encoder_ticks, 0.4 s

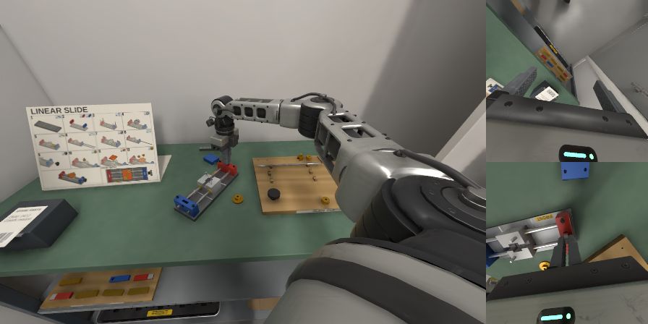R joints 89 51 -94 69 -88 85 1, 532 -371 72, 0 0 -100, 29 -96 0, 7. L joints -35 134 52 96 125 -94 38, 420 262 301, 0 0 -100, 0 100 0, 110. Torso joints 435. Base. Head -43 36. Camera 104 -59 443, 59 -55 -59, -68 -73 0
3063,2628,976,2832,1042,3019,2059,7,1652,3572,2642,3135,3475,983,2482,110,435,0,0,2048,1559,2457

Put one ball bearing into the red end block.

3052,2625,973,2827,1038,3009,2058,0,1653,3572,2643,3135,3475,983,2482,110,434,0,0,2048,1560,2457
